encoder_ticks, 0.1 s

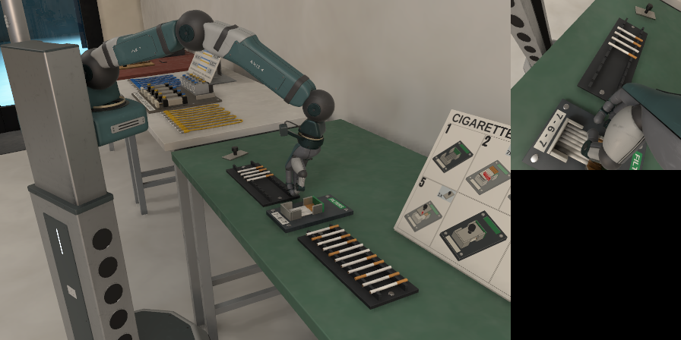R joints 72 66 59 69 -125, 207 -569 45, -43 -28 -86, 44 76 -47, 5, tips 18 33 106, 18 61 108, 7 43 75. Torso joints 744. Base. Camera -686 -1253 590, 68 62 -38, 66 -75 -6
2867,2802,2719,2833,631,5,18,33,106,18,61,108,7,43,75,744,0,0,2048

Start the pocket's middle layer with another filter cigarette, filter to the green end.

2841,2751,2819,2788,657,5,18,33,106,18,61,109,6,43,75,744,0,0,2048
